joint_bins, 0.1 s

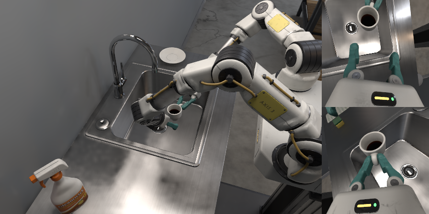R joints 64 84 49 112 28 19 46, 451 -93 92, 35 82 -45, 91 -42 -6, 7. L joints -11 51 -11 90 -131 -65 -141, 477 55 151, -23 -56 -80, -93 38 0, 72. Torso joints 839. Camera 309 633 903, 21 -63 -75, -95 -31 0

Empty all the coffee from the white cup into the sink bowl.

135 138 131 129 131 115 126 0 128 128 128 128 128 128 128 255 128
